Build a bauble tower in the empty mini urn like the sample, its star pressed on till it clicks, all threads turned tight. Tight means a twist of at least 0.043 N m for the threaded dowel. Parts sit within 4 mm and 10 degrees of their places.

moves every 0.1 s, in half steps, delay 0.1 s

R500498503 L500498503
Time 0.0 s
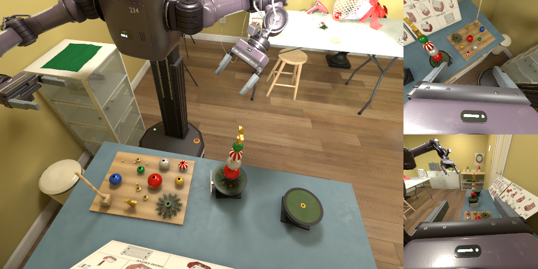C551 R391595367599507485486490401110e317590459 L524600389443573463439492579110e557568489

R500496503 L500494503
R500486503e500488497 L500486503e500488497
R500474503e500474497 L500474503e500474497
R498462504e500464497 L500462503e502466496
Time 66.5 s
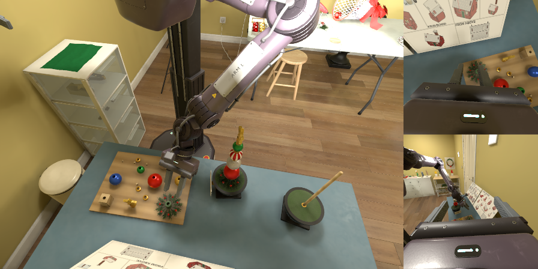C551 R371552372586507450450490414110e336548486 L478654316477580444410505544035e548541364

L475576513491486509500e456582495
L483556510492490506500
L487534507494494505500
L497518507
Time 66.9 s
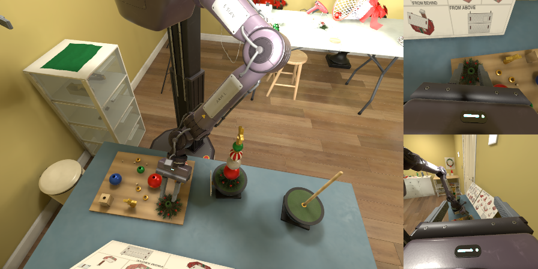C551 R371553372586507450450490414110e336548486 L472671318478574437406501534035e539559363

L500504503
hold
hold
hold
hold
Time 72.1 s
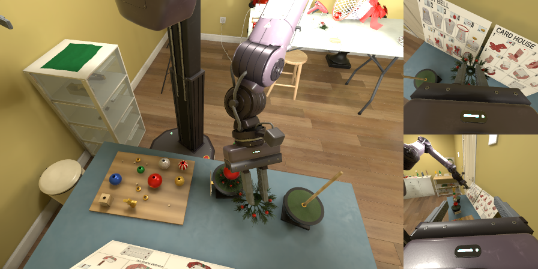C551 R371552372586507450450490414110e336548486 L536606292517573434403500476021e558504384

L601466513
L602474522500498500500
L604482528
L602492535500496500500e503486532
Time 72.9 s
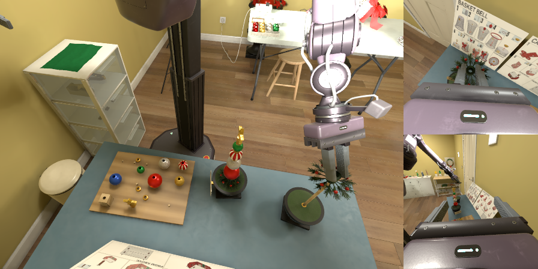C551 R371552373586507450450490414110e336548486 L580600304519573435404500471021e558492399

L558516539499496498500
L537512527
L516506515
hold
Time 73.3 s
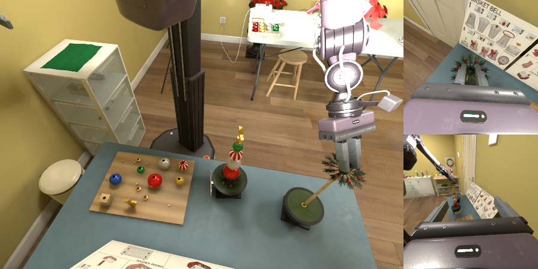C551 R371552372586507450450490414110e336548486 L591604311521573435405501469021e559494401

hold
hold
hold
hold
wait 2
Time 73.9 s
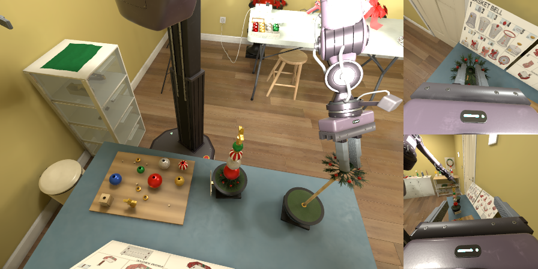C551 R371552372586507450450490414110e336548486 L591604311521573435405501469021e559494401

L502506506
L503516508
L504522505
L502526503
L500540503
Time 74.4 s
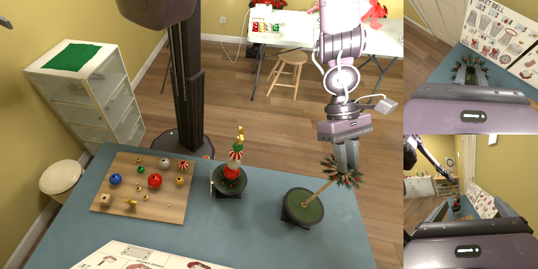C551 R371552372586507450450490414110e336548486 L592607312521573435405501469021e560496399

L501558504
L500576503e513556466
L500586503
L500590503
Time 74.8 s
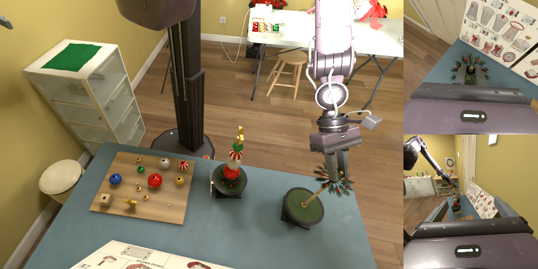C551 R371553372586507450450490414110e336548486 L592620312521573435405501469021e562504393

L499590506
L499590506
L500588503
L500588500e458582429
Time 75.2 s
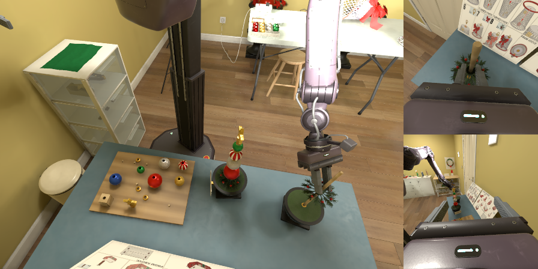C551 R371552372586507450450490414110e336548486 L592641312521573435405500469021e561520381

L498586501
L499574506
L500556503e475560483
L501536504
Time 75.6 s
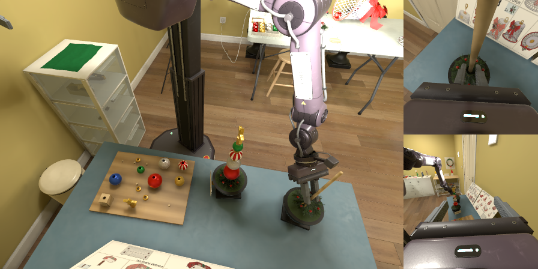C551 R371553372586507450450490414110e336548486 L592659312521573435405500469021e552538368

L499522506500500500514
L500508503
hold
L500498503
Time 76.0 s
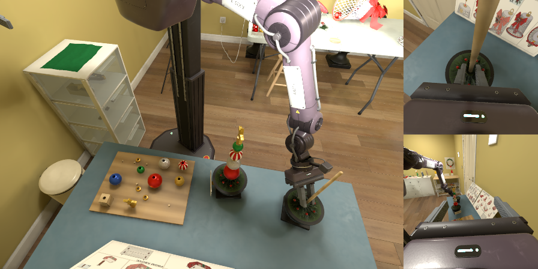C551 R371552373586507450450490414110e336548486 L592665312521573435405500469021e550544367

hold
hold
hold
hold
L496490515
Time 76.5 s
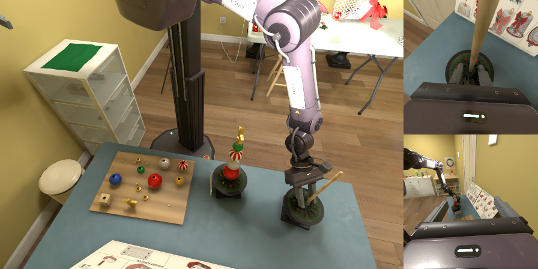C551 R371552372586507450450490414110e336548486 L592666312521573435405501469035e550544367

L491482531
L480474551
L471470566500504500500
L452476570498510501500
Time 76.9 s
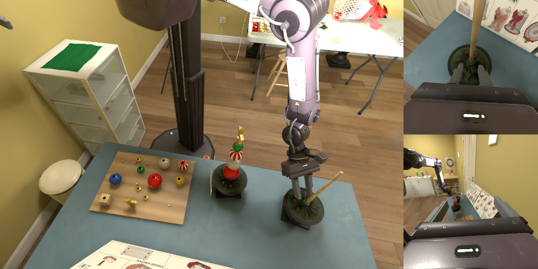C551 R371552372586507450450490414110e336548486 L589662320521573435405501470035e552539368

L436486569498516501500
L422494566500522500500
L417498565500526500500
L411500565500526500500
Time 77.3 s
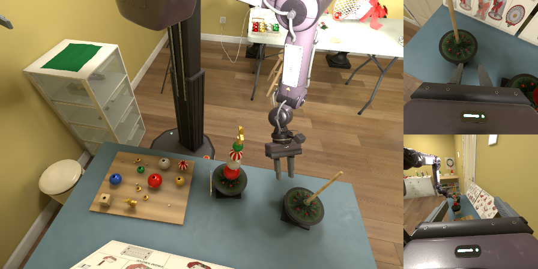C551 R371552373586507450450490414110e336548486 L574659334512573433401501483035e554534370

L412500566500526500500
L411500565498528501500
L409500561498528501500
L404500555500528500500
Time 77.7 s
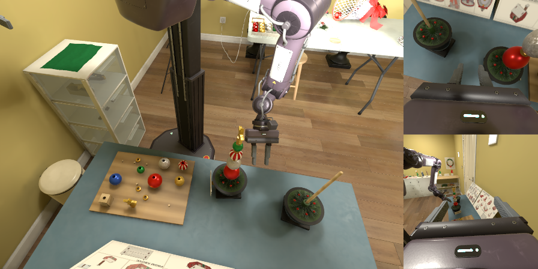C551 R371552372586507450450490414110e336548486 L554659348498573432400501503035e553538370

L400500546500528500536
L397500535498528501500
L392500524498530501500
L391498513500530500500
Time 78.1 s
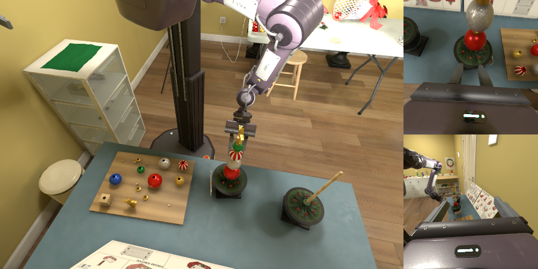C551 R371552372586507450450490414110e336548486 L532659357484573434403501524035e552543369

L391498503500530500500
L391500490500528500500
L394502483501526502500
L396504479501524502500
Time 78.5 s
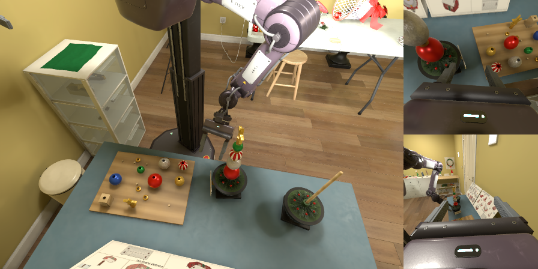C551 R371552373586507450450490414110e336548486 L507659356470573439410501544071e550545368

L398508478500520500500
L398514478500516500500
L399520477500514500500
L402524474500510500500
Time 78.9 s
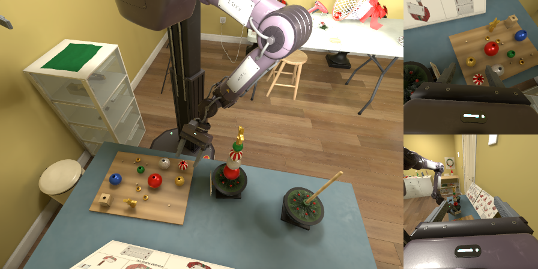C551 R371552372586507450450490414110e336548486 L485662350462573444418501557071e547548366

L404528473500508500500
L411530476500506500500
L421528476
L441522483
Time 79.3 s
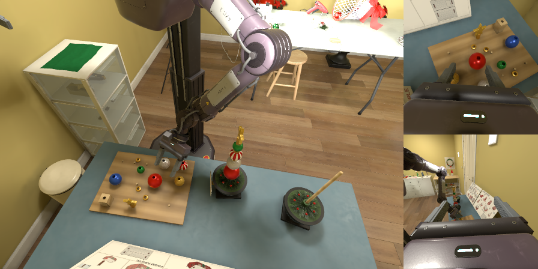C551 R371553372586507450450490414110e336548486 L464669344459573446421501561071e539558362

L463514490
L483506497
hold
L501498502
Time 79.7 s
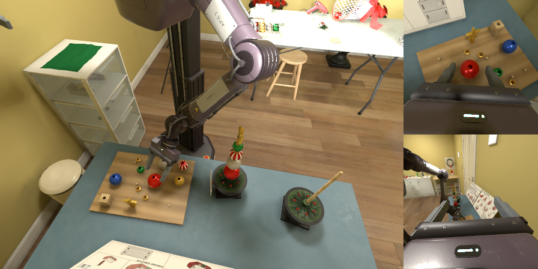C551 R371552373586507450450490414110e336548486 L457672342459573446421501561071e533563361

hold
hold
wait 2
L503500500
hold
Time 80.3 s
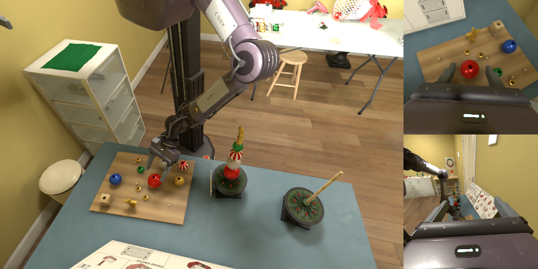C551 R371553373586507450450490414110e336548486 L457672342459573446421501561071e533563361

hold
L501498502
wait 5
L496512498
L494528495
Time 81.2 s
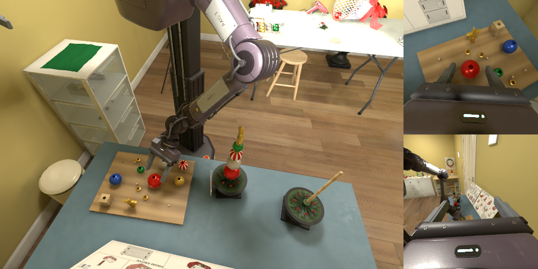C551 R371552373586507450450490414110e336548486 L457672341459573446421501561071e534563361

L493538493
L494538492
L495530496
L497520500
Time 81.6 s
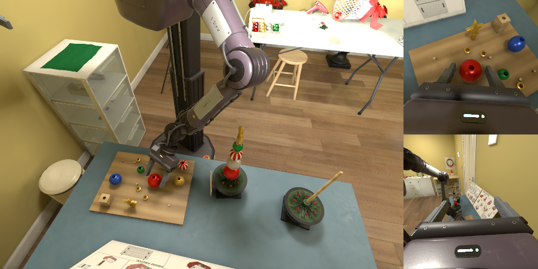C551 R371553372586507450450490414110e336548486 L455681339459573446421501561071e529568361

L501510502
hold
hold
L501498502500502500484
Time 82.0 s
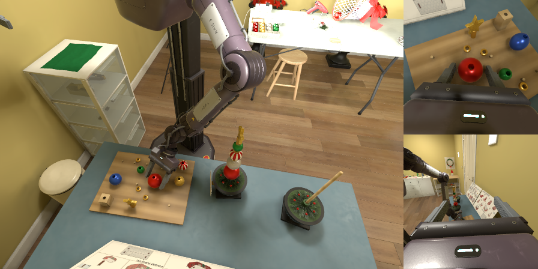C551 R371552373586507450450490414110e336548486 L455683339458573446421500561071e528570362

hold
hold
hold
hold
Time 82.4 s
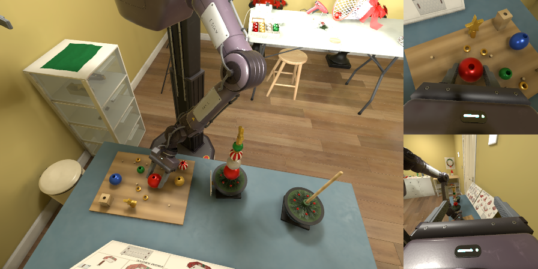C551 R371553373586507450450490414110e336548486 L455683339458573446422500562057e528570362

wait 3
L501482502
L502464499500498500500
L504444495500496500500
L512430489500494500500
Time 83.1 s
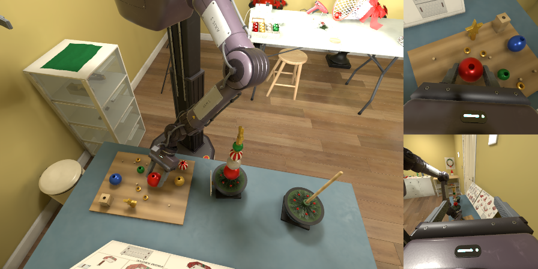C551 R371552373586507450450490414110e336548486 L455679339458573446421500561056e530567361

L525428470500486500500
L538432450498478501500
L547434439500474500500
L552434432500472500500
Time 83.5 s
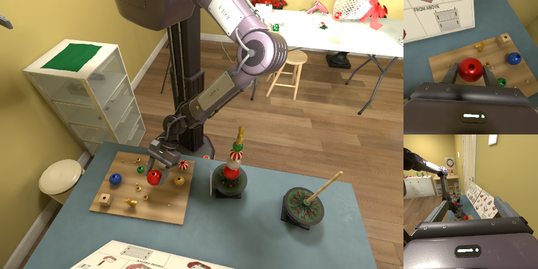C551 R371552373586507450450490414110e336548486 L460664332464573442415501553056e538556361

L553434430500470500500
L552436432500470500500
L553434434500470500500
L556434437500470500500
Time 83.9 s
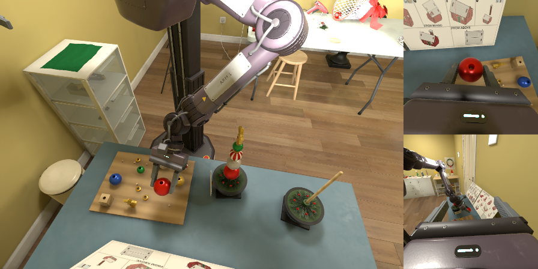C551 R371552372586507450450490414110e336548486 L472650317478573436406500533056e545544362

L561434441500470500500
L567436446500470500500
L572436453500472500500
L577436459500474500500
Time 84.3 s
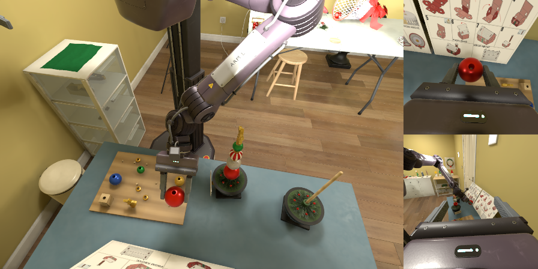C551 R371552372586507450450490414110e336548486 L485636303493573432401500511056e550534366

L584438469500476500500
L587440477500478500500
L589442483500480500500
L591444489499480498500e523472538
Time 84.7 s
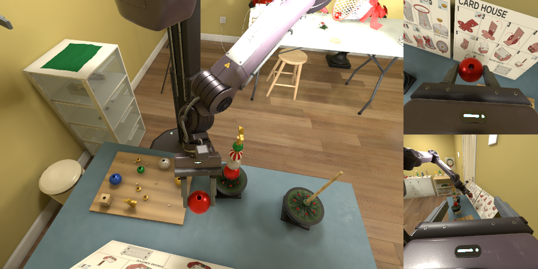C551 R371552372586507450450490414110e336548486 L503622295505573432400500492056e556524373

L592448495499482498500
L593450499500484500500
L597450504500486500500
L597452508500486500500
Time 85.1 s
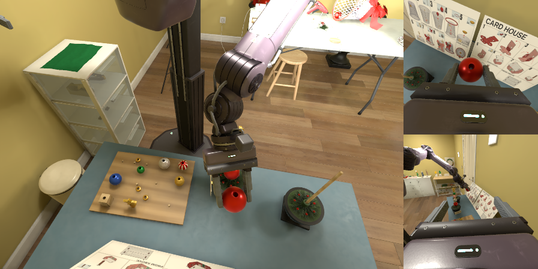C551 R371552372586507450450490414110e336548486 L524611293515573433402500479056e561516383

L597458511500486500500
L598462516500488500500
L598470520499490498500e508476549
L601476523499490498500
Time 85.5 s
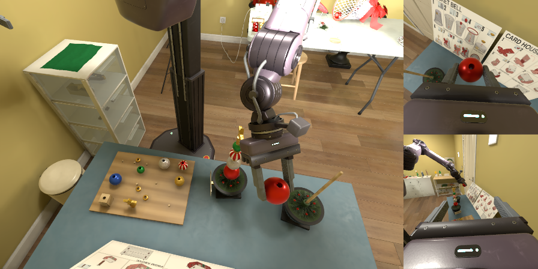C551 R371552372586507450450490414110e336548486 L545602295521573436405500469056e563507395

L603486529500492500500
L602492535500494500500
L597500538500494500500
L595508542500494500500e502492530
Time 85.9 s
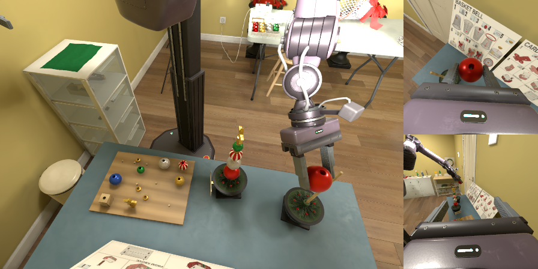C551 R371552372586507450450490414110e336548486 L568598301525573437407500463056e564502405

L588514543e504500526
L579516541e504504519
L558514532
L538510522
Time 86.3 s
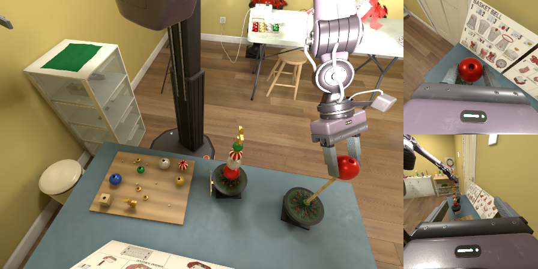C551 R371552373586507450450490414110e336548486 L587602309527573437408500461056e564501411

L517504513
hold
hold
hold
